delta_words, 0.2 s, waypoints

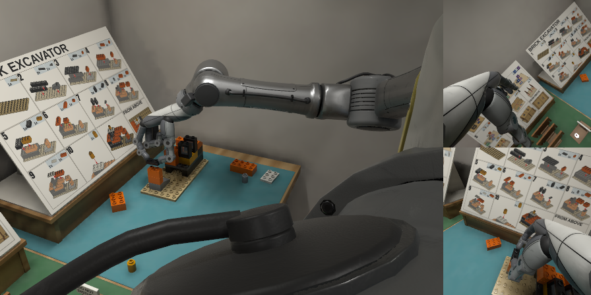R -160 494 802, -15 94 -32, -91 0 41, 13, tips 16 31 123, 18 71 124, 7 49 68, -11 47 61. L -341 211 405, 0 100 0, 77 0 -63, 104, tips 9 10 133, 25 -112 135, 6 -113 135, -11 -113 131. Base. Camera 581, 0 50 87, 100 0 0

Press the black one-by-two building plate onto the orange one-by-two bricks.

R down 6 tipaway 0 close 13t501512496i501488495m500500500r500500499 L right 0 B500500500
